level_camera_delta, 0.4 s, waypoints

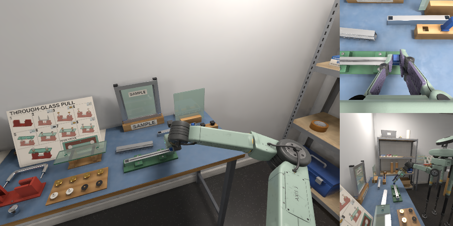R -36 541 586, -17 78 61, 96 0 27, 16. Base. Camera 616, -4 52 85, 100 8 0

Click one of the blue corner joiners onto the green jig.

R500510500500500500484
